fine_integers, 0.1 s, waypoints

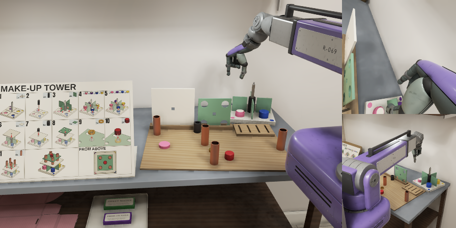R 724 109 218, 3 -6 -100, 84 55 -1, 27, tips 15 16 122, 15 79 123, 6 37 87, -9 31 78, -18 32 70. Base. Camera -376 524 538, 91 -13 -39, -14 -99 -1
72360,10912,21796,14669,27100,-612,2725,1483,1571,12185,1489,7930,12320,624,3662,8699,-866,3114,7810,-1843,3210,7017,0,0,0

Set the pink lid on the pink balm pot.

68135,19401,22544,14743,26951,-675,2723,1481,1535,12176,1488,7971,12274,622,3658,8703,-856,3076,7705,-1774,3151,6989,0,-1,1
